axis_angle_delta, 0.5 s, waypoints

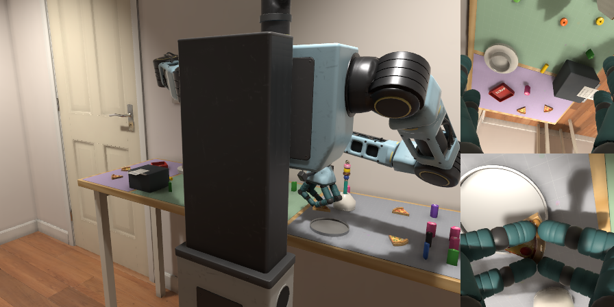R 333 -12 851, -1 0 -100, 32 95 0, 1, tips 19 -9 108, 19 8 109, -19 8 109, -19 -8 108. L 510 500 1101, -6 16 -99, -94 -34 0, 112, tips 19 66 131, 19 -66 131, -19 -66 131, -19 66 131. Base. Camera -624 -338 1245, 81 54 -22, 56 -83 -1

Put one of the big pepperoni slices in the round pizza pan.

right position: -0.1 0.2 -1.3; rotation: 0.86 -0.40 0.31 1.1; gripper: 0.0; thumb: 0.0 0.3 -0.2; index: 0.0 -0.5 -0.3; middle: 0.0 -0.4 -0.3; ring: 0.0 0.4 -0.3
left position: 0.0 0.0 0.0
base: 0.0 0.0 0.0
